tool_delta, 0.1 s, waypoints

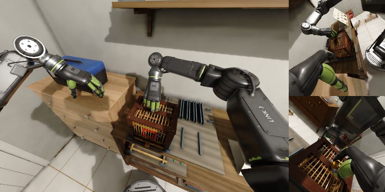R 55 371 329, 0 100 0, -17 0 -99, 21, tips 15 26 125, 24 62 126, 7 63 126, -10 41 66, -22 40 59. L -256 290 327, 0 100 0, -100 0 -9, 96, tips 15 12 123, 21 -106 124, 4 -106 125, -13 -107 122, -28 -104 102. Base. Camera 1425, 0 67 74, 100 0 0

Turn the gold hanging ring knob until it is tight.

R500499500500500500483t501514497i499495498m499493497r500500498l500500499 L500500500500500498500
